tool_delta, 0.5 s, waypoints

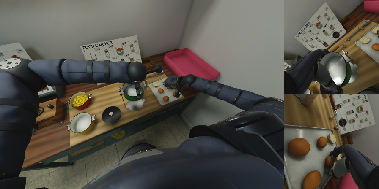R 218 586 471, 22 93 30, -81 0 58, 35, tips 15 20 124, 24 72 125, 6 69 125, -10 40 63, -21 39 57. L -45 431 331, 0 100 -8, 38 -8 -92, 96, tips 16 21 118, 21 -114 118, 4 -113 121, -13 -109 120, -28 -105 101. Head -19 56. Camera 620, 0 83 56, 100 0 0

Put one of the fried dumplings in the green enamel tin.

R500500501500499500484t500506499i500496499m500497499r500500496l500500497 L501498543501500539500t497465507i499520507m500510501r501506502l500500500
